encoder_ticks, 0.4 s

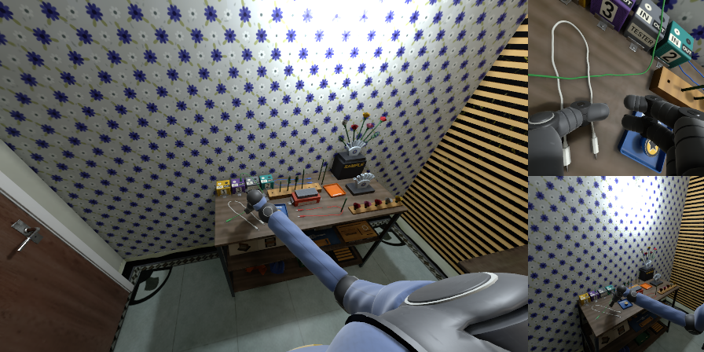R joints 15 20 -24 104 3 -85 95, 838 -246 90, 54 -19 -82, 19 -92 34, 17, tips 0 -21 159, 15 19 160, -15 19 160. Torso joints 930. Base. Head -20 38. Camera 136 -36 898, 74 -27 -62, -34 -94 0
2221,2271,1780,3233,2087,1082,3127,17,0,-21,159,15,19,160,-15,19,160,930,0,0,2048,1819,2482

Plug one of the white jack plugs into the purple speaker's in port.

2184,2120,1979,3242,2056,877,2835,17,0,-20,159,15,19,160,-15,19,161,930,0,0,2048,1819,2483
